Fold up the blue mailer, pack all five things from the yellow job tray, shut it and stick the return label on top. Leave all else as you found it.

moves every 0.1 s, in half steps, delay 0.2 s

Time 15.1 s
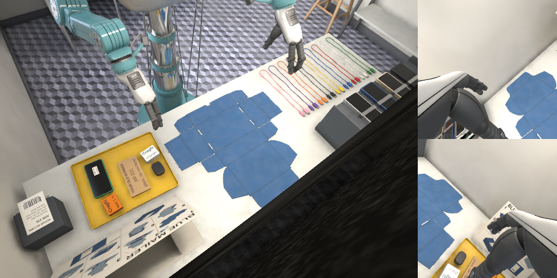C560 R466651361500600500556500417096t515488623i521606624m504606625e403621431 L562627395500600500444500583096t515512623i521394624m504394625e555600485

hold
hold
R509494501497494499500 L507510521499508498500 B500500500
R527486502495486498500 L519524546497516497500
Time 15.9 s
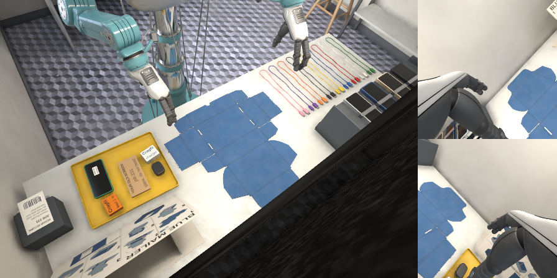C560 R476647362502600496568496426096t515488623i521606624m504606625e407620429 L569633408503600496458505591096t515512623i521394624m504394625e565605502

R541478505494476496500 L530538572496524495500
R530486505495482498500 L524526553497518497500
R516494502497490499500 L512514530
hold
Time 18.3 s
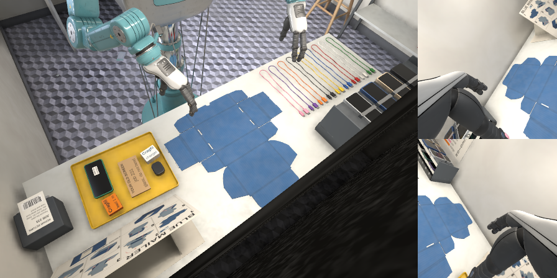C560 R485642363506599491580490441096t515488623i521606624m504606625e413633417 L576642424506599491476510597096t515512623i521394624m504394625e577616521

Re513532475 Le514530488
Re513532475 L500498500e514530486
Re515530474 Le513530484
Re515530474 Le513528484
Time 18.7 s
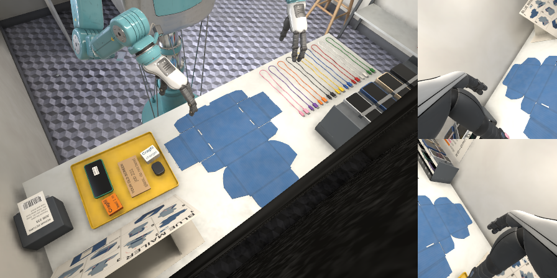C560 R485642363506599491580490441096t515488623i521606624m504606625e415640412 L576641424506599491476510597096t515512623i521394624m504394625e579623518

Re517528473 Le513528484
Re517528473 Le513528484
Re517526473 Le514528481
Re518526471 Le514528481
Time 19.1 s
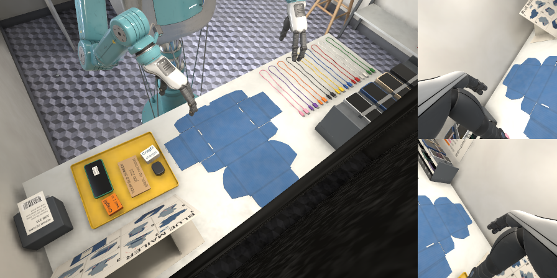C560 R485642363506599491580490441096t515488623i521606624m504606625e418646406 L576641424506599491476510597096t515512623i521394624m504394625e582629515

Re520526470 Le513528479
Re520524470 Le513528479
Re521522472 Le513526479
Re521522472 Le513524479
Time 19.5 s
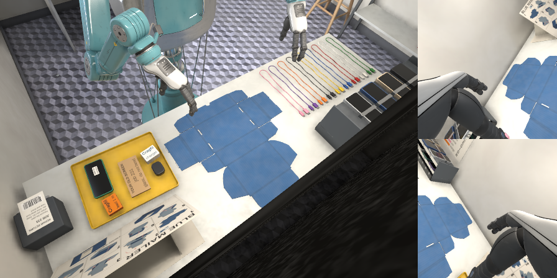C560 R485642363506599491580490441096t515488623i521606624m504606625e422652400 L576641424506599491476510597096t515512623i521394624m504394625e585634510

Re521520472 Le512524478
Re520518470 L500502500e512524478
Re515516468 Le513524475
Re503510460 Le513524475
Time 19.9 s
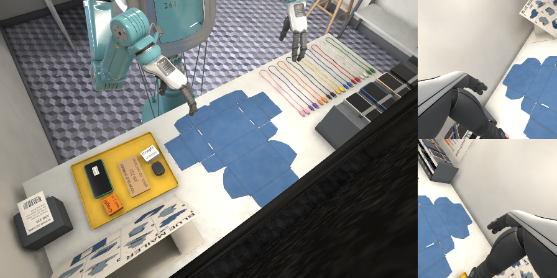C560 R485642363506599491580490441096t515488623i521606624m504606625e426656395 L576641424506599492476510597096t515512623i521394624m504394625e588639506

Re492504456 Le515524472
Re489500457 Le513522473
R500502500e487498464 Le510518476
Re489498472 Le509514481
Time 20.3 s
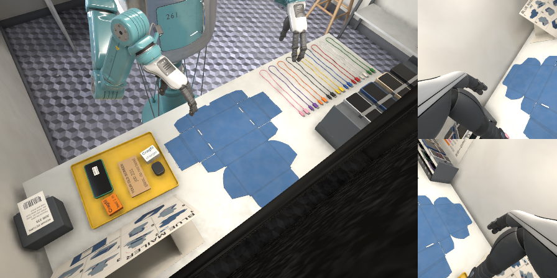C560 R485642363506599491580490441096t515488623i521606624m504606625e426657386 L576642424506599492476510597096t515512623i521394624m504394625e591644500

Re491498478 Le506512484
Re492498482 L500502500e505510487
Re493498483 Le506510489
R500502500
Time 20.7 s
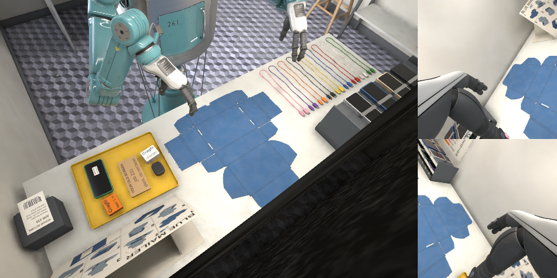C560 R485642363506599491580490441096t515488623i521606624m504606625e424656381 L576641424506599491476510597096t515512623i521394624m504394625e592647497

Re496500491 Le503506492
R500502500 L500502500
hold
hold
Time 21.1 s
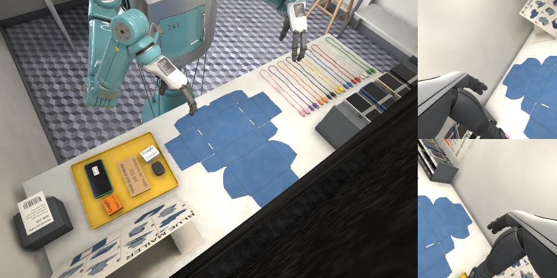C560 R485642363506599491580490441096t515488623i521606624m504606625e423656379 L576642424506599492476510597096t515512623i521394624m504394625e593648495

R500500500 L500500500
hold
hold
hold
R497530497497484499500t500504501i500497501m500496500e456514508 L503530503497516499500t500497501i500503501m500504500e503514540
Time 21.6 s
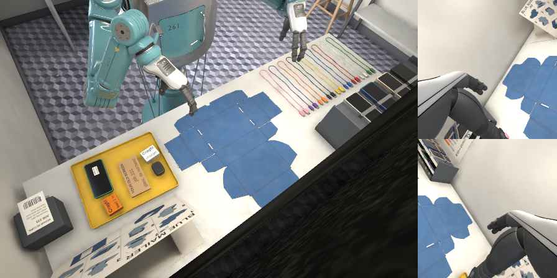C560 R485642363506599491580490441096t515488623i521606624m504606625e423656379 L576642424506599492476510597096t515512623i521394624m504394625e593648495

R493562494494466496500t500509501i500491501m500491500e410524522 L508562503494534496500t500491501i500509501m500509500
R489590494491450495500t500511501i500489501m500488500e389536542 L511590506491550493500t500488501i500511501m500512500
R489604494488442492500t500513500i500488500m500488500e402546556 L512604508488560492500t500488500i500512500m500512500
R488614492488438492500t500512500i500489500m500488500e424550562 L515614509488562492500t500489500i500511500m500512500
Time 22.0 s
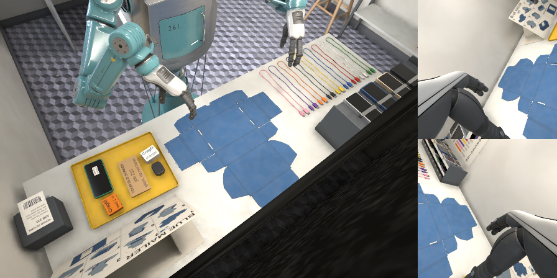C560 R484653362510599489591487460086t515497624i521596626m504598625e409660383 L578653424507599487498513599085t515503625i521404626m504402625e592654507

R489616489488436492500t500512500i500489500m500488500e448544556 L516616506488564492500t500488500i500511500m500512500
R488614488488436492500t500513500i500489500m500488500e467532546 L516614506486564493500t500487500i500511500m500512500
R488614488488436492500t500512500i500489500m500488500e486526534 L516614506486564493500t500488500i500511500m500512500
R488614488488440492500t500510500i500488500m500488500e501522523 L516614506488560492500t500490500i500512500m500512500
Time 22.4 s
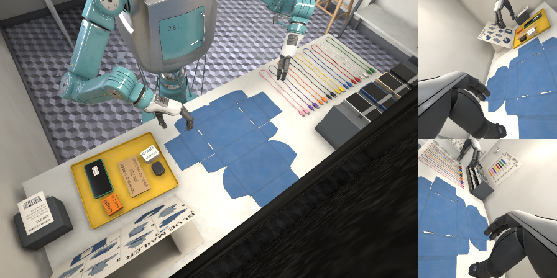C560 R482677360521597488598479506056t515512624i521582626m504582625e396669395 L580676426503597476543521588056t515489625i521418626m504418625e587662523

R489612489489446494500t500501500i500499500m500499500e512520514 L513612505490554491500t500491500i500505500m500505500
R490600491490460496500t500506499i500495499m500498499 L511602506492538492500t500498500i500506500m500505500
R491586495493476499500t500501500i500496500m500497500 L509588505496524495500t500497500
R492572497t500503500i500495500m500495500 L506572504t500498499i500503499m500502499
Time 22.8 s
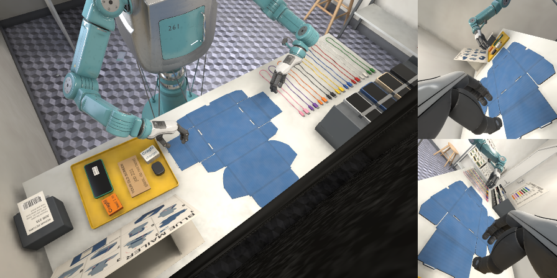C560 R480699357531595491587476543040t515520624i521574625m504575625e398674398 L583699427497595468572524565035t515478625i521428626m504428625e583669522

R494558496t500502500i500499500m500499500 L504558505t500491498i500506498m500503499
R497534499500500500500t501514497i500492498m500497499 L503534503t500499500i500501500m500501500
R500512500t500501500i500499500m500499500 Lt500496500i500503500m500502500
Rt500502500i500498500m500498500 Lt500503501i500497501m500499501
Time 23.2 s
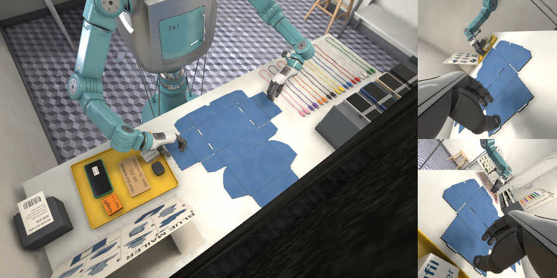C560 R479711357531595491585476547029t515526624i521568625m504570625e400676400 L584711428496595468576524561025t515473623i521434624m504432625e580672520

Rt499495502i500504501m500500501
hold
R501508497498500505500t500498500 L502508499t500501500
R507526495494502511500 L503526497499500498500
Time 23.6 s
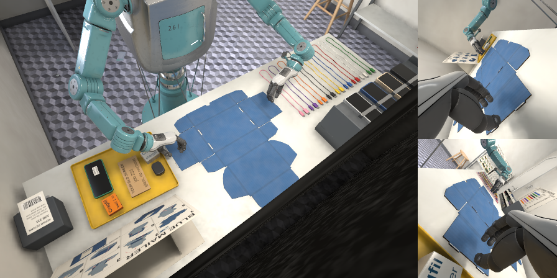C560 R479711357531595491585476547029t515525625i521569625m504569626e400676400 L584711427496595468576524561029t515475624i521431625m504431626e580672520

R508534494493504514500 L502536495
R507534497495502509500 L501532497
R502524499497500503500 L500522500
hold
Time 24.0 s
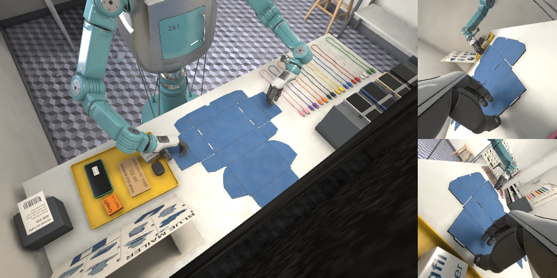C560 R480717356524596487587485546030t515525624i521569625m504569626e402677400 L585716427497594467576523561028t515475624i521431625m504431626e578674519

hold
Rt501498501 Lt501503501
hold
Rt502497502 L499514498t502504502
R502508499 L498510496t502505502
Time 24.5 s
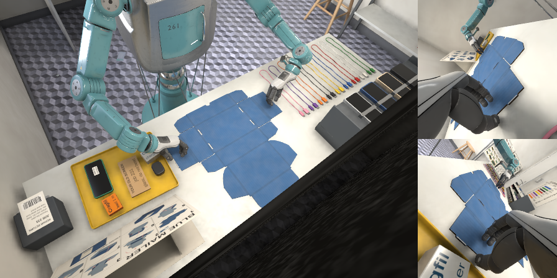C560 R480717356523596486588486546029t514526624i521569625m504569626e402677400 L585717427498595467576523561027t514473624i521431625m504431626e578674519

R504504498 L496506495
R505504502506498493500t502496501 L492506492
R507506506507496486500 L488508492t502505501
R510506509507496486500 L485510489
R513508510505498491500 L482510488t502501500
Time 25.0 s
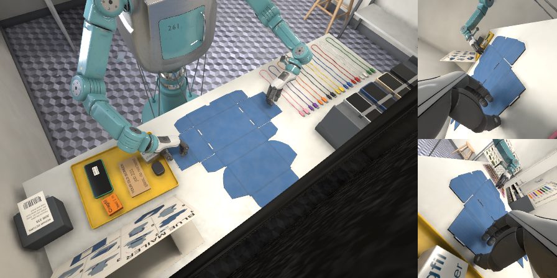C560 R481716356526596487587483547032t515523625i521569625m504569626e402677400 L584716426498595468576523561031t515477625i521431625m504431626e578674519

R515510511 L485512489t502498500
R515510511t503503500 L485512491t503495499
R513508510t503504499 L486510493t503494499
R509506507t504505499 L488508492t504493499
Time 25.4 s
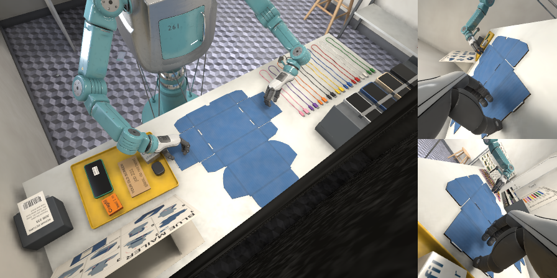C560 R483716358530595489585478547035t513520625i521569625m504569626e403678401 L582716424499595468576522561036t514482625i521431625m504431626e578674518

R507500506t504506499 L491500495t504493499
R506494504t505508499 L492494497t505491499
R503486503t505509499 L495488498t505489499
R504480505t503511498 L495482498t504487499
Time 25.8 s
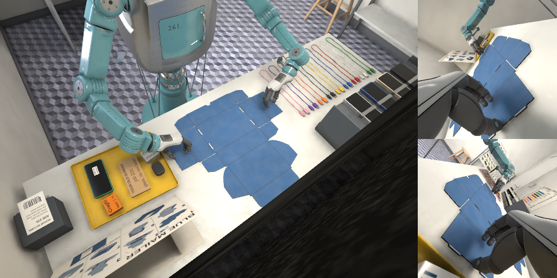C560 R484716358530595489586479547037t514518625i521569625m504569626e403678401 L581716424498595468576522561037t514483625i521431625m504431626e578674517

R504478505t502513498 L495478498t502486498
R504478505t502514498 L492476497t502485498
R508476508t502515498 L489474494t502484497
R513474510t502516497 L486474493t502483497
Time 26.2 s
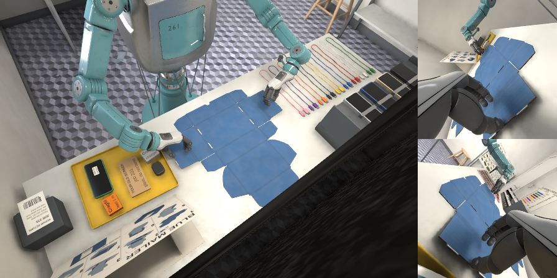C560 R484712358530595490585478547037t516518625i521569625m504569626e402677400 L581712424498595468576522561036t516482625i521431625m504431626e579673518

R518474512t502517497 L482474488t502482497
R521474515t502518497 L477474486t502482496
R527476519t502519496 L471476482t502481496
R533482523t502520496 L467482477t502480496
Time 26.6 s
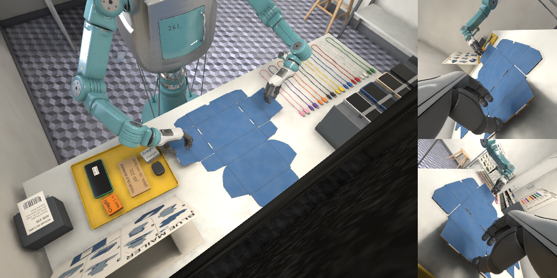C560 R486707360530595489586479547036t516519625i521569625m504569626e403676399 L579707423498595468576522561035t516481625i521431625m504431626e580672517

R537490526t502521496 L463490474t502479496
R535498522t502521495 L464498476t502478495
R516506506t503522495 L486506488t503478495
R489512489 L513512505
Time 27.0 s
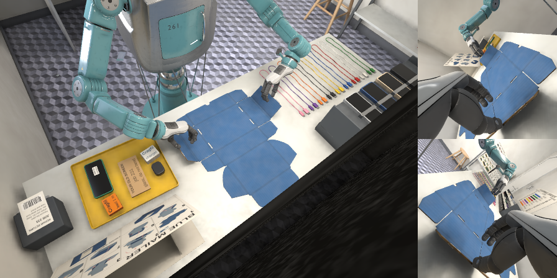C560 R490701363529595488586479547033t514522624i521569625m504569626e405676398 L574701420499595468576521562033t514479625i521431625m504431626e580672514

R466510475t502504500 L537510521t502496499
R455508471t501496502 L545510529t501504502
R458520472t500492503 L542520528t500508503
R467532477t498487504 L534532525t498514504
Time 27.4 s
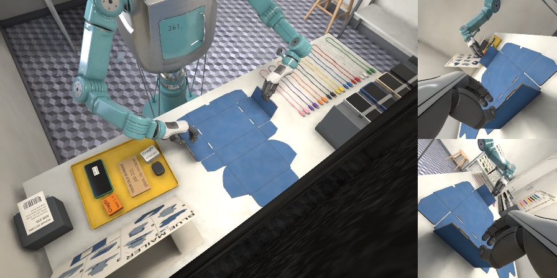C560 R487702361530595490585478547014t517541620i521569625m504569626e402675398 L577702421497595468576523561013t517459620i521431625m504431626e581671517

R479540487t498487503 L519540514t498513503
R493538494 L506540504t499509502
R500526500 L500526500
Rt500498500 L499510498t500502500
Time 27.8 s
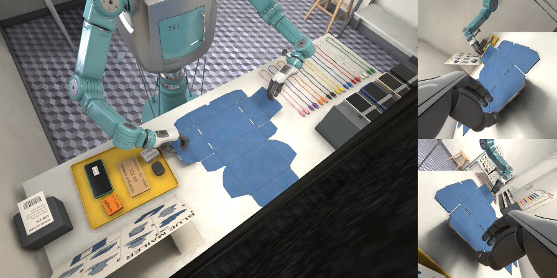C560 R481708357531595490585477547027t515527624i521569625m504569626e401676399 L583708425497594467576524561027t515473624i521431625m504431626e580672519

hold
L500500500
hold
R507506506t500505500i500495500m500494500 L493504499t500495500i500505500m500506500
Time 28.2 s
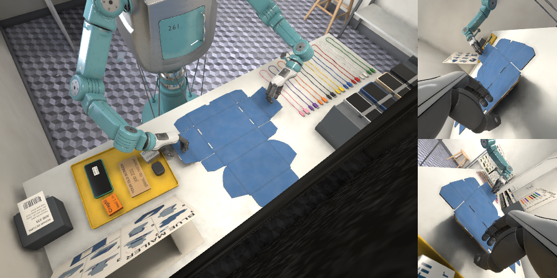C560 R481710357531595490585477547030t515525624i521569625m504569626e401676399 L583711425497595468576523561029t515475624i521431625m504431626e580672519

R515514515 L482514494
R519516520i500494500m500494500 L476518490i500505500m500506500
R520512518t500504500i500494500m500494500 L478512488t500496500i500505500m500506500
R521508515499500507500t500504500i500494500m500494500 L479508485507502495500t500496500i500505500m500506500
R523508514492498518500t500499500i500494500m500494500 L476508484515504485500t500501500i500506500m500506500
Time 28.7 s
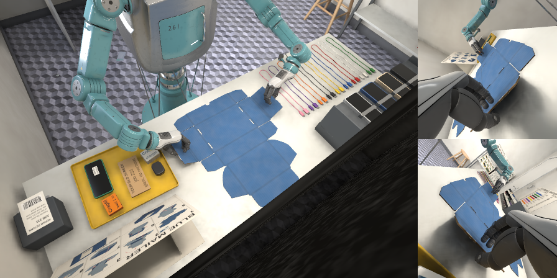C560 R484713360531595490585477547019t515529624i521564626m504563626e402678401 L579713424497595468576523561019t515471624i521436626m504437626e578674518

R526508515487494527500i500494500m500494500 L475508482521504478500i500506500m500506500
R524510516487494531500t500502499i500499499m500499499 L476510484522504476500i500506500m500501500
R524512516489496531500t501515496i500495497m500498498 L476510484523504477500t501492499i500503499m500501499
R523512514488496529500t503526491i499489495m500496497 L479510485521504478500t502479494i499508496m500504497
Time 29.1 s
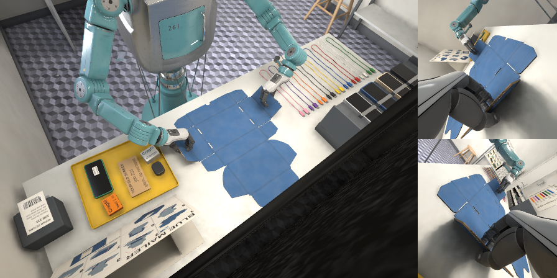C560 R489714363517597485586492550013t515528624i521557626m504556626e407677398 L575714421507597478579508561013t515472625i521443626m504444626e579673512

R520508511488496524500t503528489i499484493m500492496 L481508486518504482500t503471489i499514493m500509495
R515506511491498519500t502521491 L485506489515502485500t502476490i499514493
R515506511491500521500t502522491 L485506489516500482500i499513494m501506497
R515506509485504528500m501495498 L485506491520498474500t502477490m501506498
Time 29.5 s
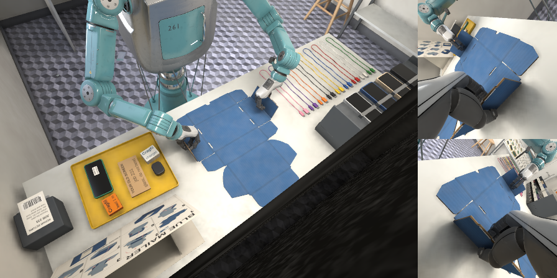C560 R492716365499597477584513552000t516539622i521552623m504553623e414676395 L572716419521597492580487558000t516462622i521449623m504448623e579672503

R511500506488504522500 L488498492515496479500
R504488505497500503500t503522490m501494497 L494488496503498497500
R503474503506498489500 L497474497494502511500m500506497
R504464505509496485500m500493496 L494462496489504515500m500507496
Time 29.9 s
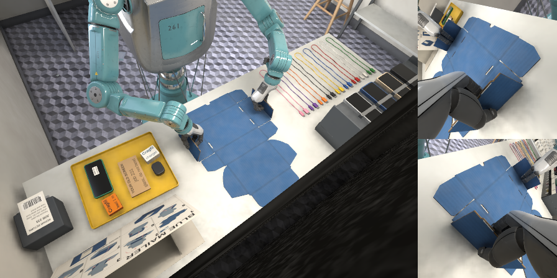C560 R493716366484594469582530549000t516539622i522552623m505553624e419675393 L570716418535594503576469558000t515462623i518450623m505448624e579672498

R510460509509496490500 L488456492492502512500
R518456512 L482456488496502506500
R527454517 L473456483
R533456523501500497500t502520491i498487494m500492495 L467458479
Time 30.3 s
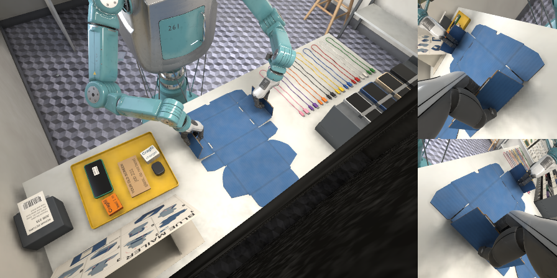C560 R495709367491596473583522552000t516540622i522552623m504553624e419673391 L569708417528596498579478558000t515461622i518449623m504448624e580670498

R537464526 L461462475
R539470527 L459470474
R533480521 L467480479t503479491m501509495
R518492512
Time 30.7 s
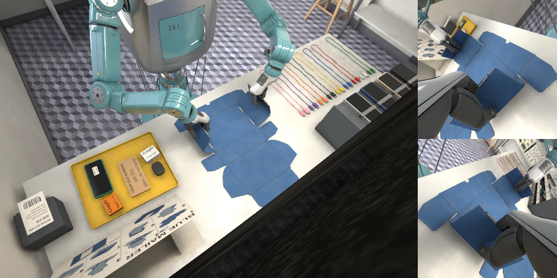C560 R501700371492596473583522552000t515541622i521552624m503554624e425672390 L562700413528596498579478557000t514461622i518449623m504448624e579669491

R494504496505498491500 L505504502493502509500
R471516482515496479500 L527514519486504523500
R457526470525492466500t503518492m502490494e435522525 L543526530478508535500
R452536468529490460500e437526531 L548536532474508541500
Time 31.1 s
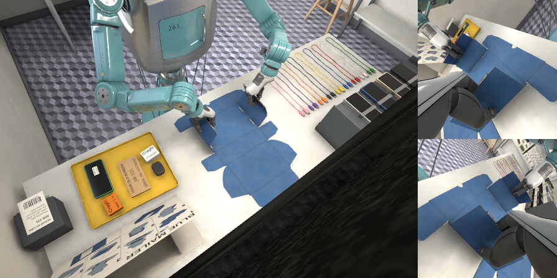C560 R503699373496597476583517553000t515541622i521552624m503554624e423673391 L561699411524597495581484557000t515461622i518449623m505448624e579669494

R461536473525492461500 L541536526475508539500
R473530481520496470500 L527530519480506530500t503480491m499510494
R485518491513498479500 L515518509486504519500
R494510496
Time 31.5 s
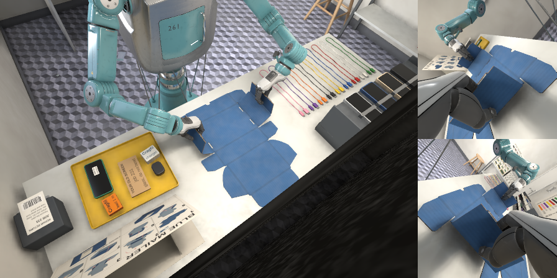C560 R495705367522597494580486558000t515541622i521552624m506553624e413677396 L568705417497597478584515553000t515461622i518449624m505448624e579673506

L502504499497500503500m502508495
hold
hold
Rt502514495i499490495m499493496 Lt502485494i501511495m501507496
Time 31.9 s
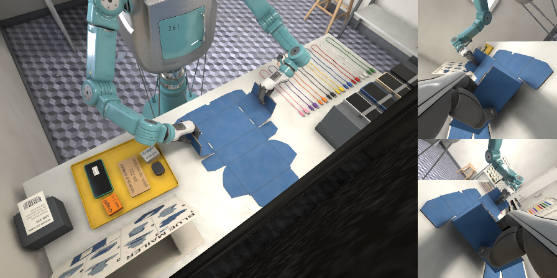C560 R494706366528596498579478557000t516541622i521552624m506553624e412677397 L570706418491596473583522551000t515461622i518449624m503448624e579674507

Rt501505499i500496499m500497499 Lt500495499i501504499m500502499
Rt500499500i500501500m500501500 Lt500501500i500499500m499500500
Rt500499500 Lt500501500i500499500m499499500
Rt500499500i500502500m500502500 Lt500501500i499498500m499498500
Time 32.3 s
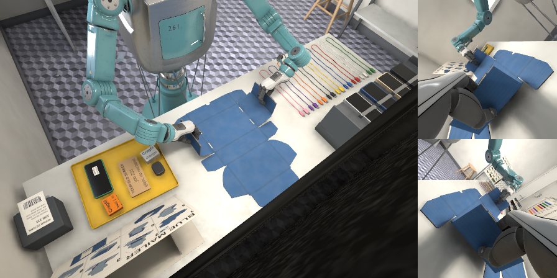C560 R494706367528596498579478557000t515539622i520553624m506554624e412677397 L570706418491596473583522551000t515462623i519448624m504448624e579674507

Rt500498500i500502500m501503500 Lt500501500i499498500m500497500
Rt500494500i500507500m501507500 Lt500505500i500493500m500492500
Rt500486501i500512501m500512501 Lt500514501i501487501m500487501
Rt500485502i501512501m499511501 Lt501515501i502488501m500488501
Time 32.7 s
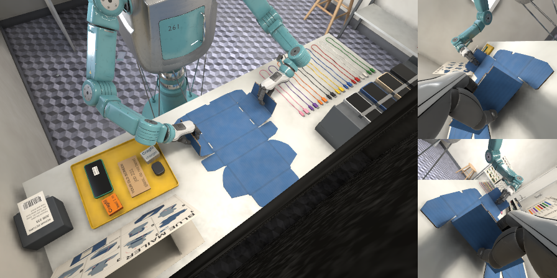C560 R494706367528596498579478557007t515536622i520557624m506558624e412678397 L569706417491596473583522551006t515465623i518444624m503443624e579674507

Rt500490502m498507501 Lt501509501i502492501
Rt500498501 Lt500501501i502496501
Rt500502500 Lm501498500
Ri500501500
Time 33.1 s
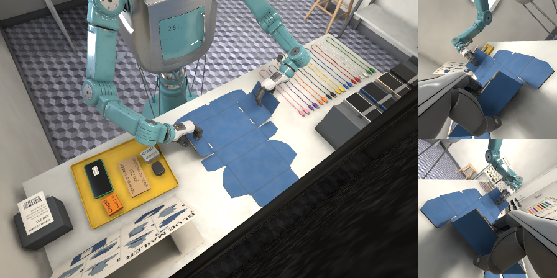C560 R494706367528596498579478557032t515522624i521568625m505569625e412678397 L569706417491596473583522551031t515478624i520432625m503432625e579674507

hold
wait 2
R497500503 L497500503
R484500524 L484500524
R470502547 L470502547
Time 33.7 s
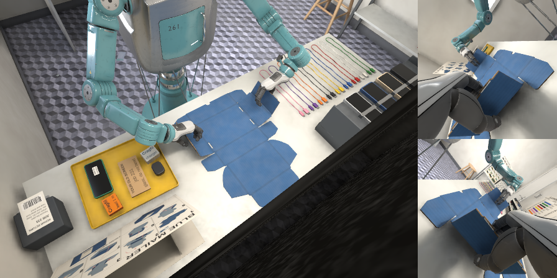C560 R494706367528596498579478557030t515524624i521569625m504569625e412678397 L569706418491596473583522551030t515476625i521431626m504430625e579674508

R458502565 L459502567
R451502575501500497500 L453502576498500501500
R449504580500502496500 L450504577496498502500
R454510577498506494500 L449510571493494499500
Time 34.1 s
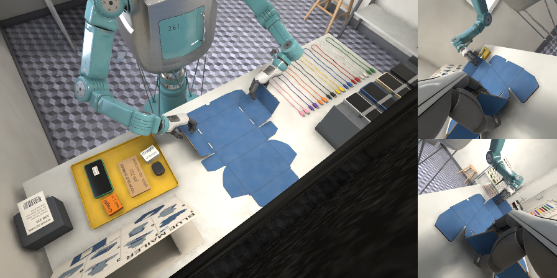C560 R486707379529596498579478557030t515524624i521569625m504569625e400680405 L561707430491596473583522551030t515476625i521431626m504430625e577674522

R473522561489518489500 L455524549486482493500
R491532541481526486500 L466532523480474489500
R500524522485520491500 L482522508486480493500
hold
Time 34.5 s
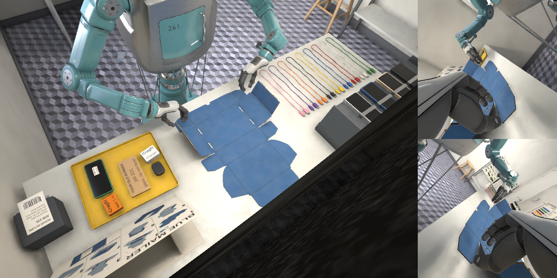C560 R480711391534593487584476549030t515524624i521569625m504569625e386681421 L553711440499593463578524558030t515476625i521431626m504430625e571674540

hold
hold
hold
R501510502502500499500 L497512499
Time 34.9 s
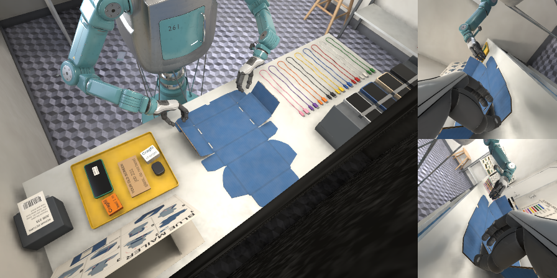C560 R480712392535592483585476547030t515524624i521569625m504569625e385682424 L552712440502592461576524560030t515476625i521431626m504430625e569674542

R501522502 L497524499498500501500
R501528502 L497528499
R501524502e506508515 L498524501
R506516504 L494516496
